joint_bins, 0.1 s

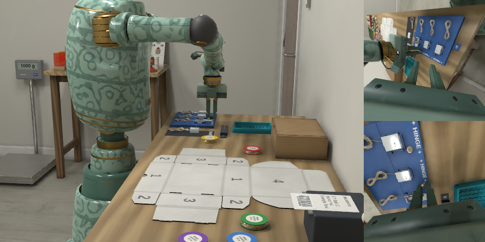R joints 101 13 -115 106 -116 77 -21, 398 -23 853, 0 0 -100, 100 5 0, 11. L joints 81 64 -87 126 118 -53 63, 388 123 949, 0 -71 -70, -1 70 -71, 27. Torso joints 303. Base. Camera 517 -1730 1252, -13 96 -24, 99 13 0

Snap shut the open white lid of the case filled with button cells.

130 134 133 133 131 126 127 18 128 128 128 128 128 128 128 63 128 128 128 128
